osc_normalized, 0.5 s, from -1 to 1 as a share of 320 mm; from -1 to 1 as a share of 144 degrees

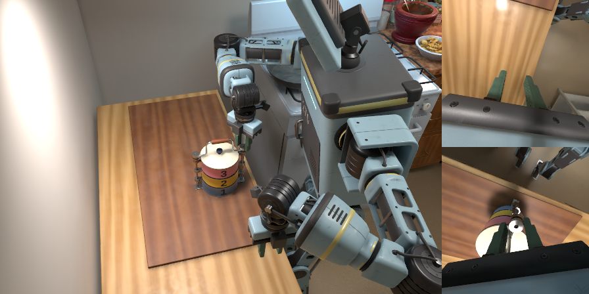R 295 -30 193, 0 0 -100, -70 72 0, 31. L 274 422 261, -1 0 -100, -99 -17 1, 35. Base. Camera 427 924 1097, -4 -72 -69, -100 5 0

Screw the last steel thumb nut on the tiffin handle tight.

[-0.001, 0.000, -0.010, 0.001, -0.003, 0.276, 0.69, 0.000, 0.000, 0.000, 0.000, 0.000, 0.000, 0.37, 0.000, 0.000, 0.000]
